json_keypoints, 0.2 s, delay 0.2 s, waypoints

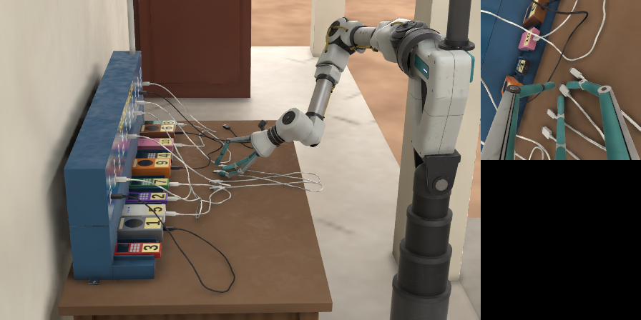R 544 -414 21, 75 -28 -60, -57 20 -80, 27, tips 0 -20 199, 18 10 199, -17 10 199. Base. Camera 663 1860 1052, -7 -91 -40, -100 8 0
{"arm": {"points": [453.8, -380.9, 93.2, 557.2, -418.9, 40.0, 530.4, -409.2, 2.1], "thumb": [0.0, -20.1, 199.2], "index": [17.6, 9.8, 199.5], "middle": [-17.4, 9.9, 199.2]}, "base": [0.0, 0.0, 0.000]}

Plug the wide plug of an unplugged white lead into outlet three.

{"arm": {"points": [453.8, -380.8, 89.0, 557.2, -418.8, 35.7, 530.2, -409.0, -2.3], "thumb": [0.0, -19.0, 199.1], "index": [17.5, 9.8, 199.5], "middle": [-17.7, 10.7, 199.2]}, "base": [0.0, -0.4, 0.000]}
